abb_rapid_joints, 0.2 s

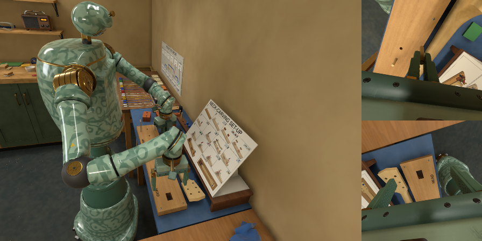R joints 17 58 -12 107 109 -131 -31, 378 -425 1059, 0 -1 -100, -98 -18 1, 110. L joints 57 0 -75 87 98 -125 61, 375 -58 1024, 0 1 -100, 88 47 0, 9. Torso joints 489. Base. Camera 315 -943 1656, 13 85 -51, 99 -11 8
T_ROB_R: MoveAbsJ [17.5,57.9,-12.2,107.0,108.9,-131.0,-31.2], vmax, fine, tool0;
T_ROB_R: g_MoveTo 110.0;
T_ROB_L: MoveAbsJ [57.4,0.4,-75.2,86.6,97.9,-125.1,60.5], vmax, fine, tool0;
T_ROB_L: g_MoveTo 8.6;
Set_torso [488.9];
Set_base [0.0,0.0,0.0];

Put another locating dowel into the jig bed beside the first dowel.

T_ROB_R: MoveAbsJ [17.4,57.8,-12.1,106.9,108.8,-130.9,-31.3], vmax, fine, tool0;
T_ROB_L: MoveAbsJ [52.3,-7.9,-77.3,77.0,87.2,-118.4,55.9], vmax, fine, tool0;
T_ROB_L: g_MoveTo 0.0;
Set_base [0.1,-0.1,0.0];
